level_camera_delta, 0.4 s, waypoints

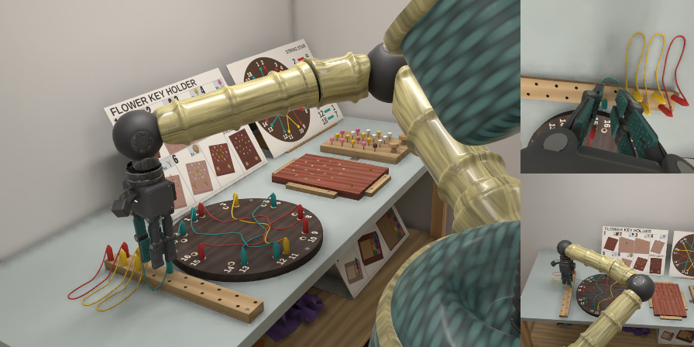R -227 544 947, 1 100 0, -70 1 71, 23. Camera 618, -3 39 92, 100 6 0

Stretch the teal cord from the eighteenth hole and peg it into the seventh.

R499525500500500500500
